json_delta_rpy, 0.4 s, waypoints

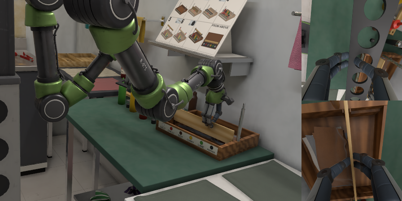R 694 26 90, -3 0 -100, -98 -17 3, 0, tips 0 -9 145, 12 8 146, -12 8 146. L 463 231 186, 16 4 -99, 96 24 17, 8, tips 0 12 144, 12 -13 146, -12 -13 146. Base. Camera -210 -881 532, 53 80 -28, 84 -53 10

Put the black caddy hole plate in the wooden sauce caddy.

{"right": {"position": {"x": 0.1, "y": -0.7, "z": -4.8}, "rotation": {"roll": -0.5, "pitch": 0.7, "yaw": 0.0}, "thumb": {"thumb_x": 0.0, "thumb_y": 17.3, "thumb_z": -8.3}, "index": {"index_x": 0.0, "index_y": -17.1, "index_z": -8.4}, "middle": {"middle_x": 0.0, "middle_y": -18.0, "middle_z": -9.0}}, "left": {"position": {"x": -0.1, "y": -0.1, "z": 0.3}, "rotation": {"roll": 0.0, "pitch": -0.1, "yaw": 0.0}, "grip": 0.00, "thumb": {"thumb_x": 0.0, "thumb_y": -17.2, "thumb_z": -8.1}, "index": {"index_x": 0.0, "index_y": 15.4, "index_z": -6.7}, "middle": {"middle_x": 0.0, "middle_y": 16.7, "middle_z": -7.7}}, "base": {"forward": 0.0, "left": 0.2, "turn_left": 0.0}}
